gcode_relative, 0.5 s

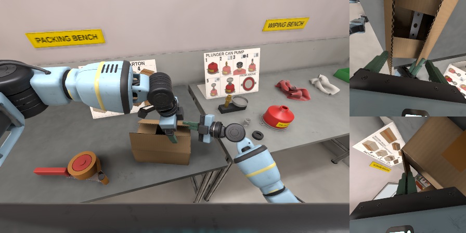R 497 -49 137, 44 86 -26, -57 4 -82, 3. L 434 -4 188, 17 -21 -96, 98 -10 20, 99. Base. Head 0 45. Camera 90 0 596, 71 0 -71, 0 -100 0

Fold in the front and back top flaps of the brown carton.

T1 G91 G1 X0.0 Y0.0 Z0.0 A0.0 B0.0 C0.0 S0.0
T2 G91 G1 X22.7 Y-2.0 Z-19.2 A-0.4 B-4.3 C0.1 S68.9
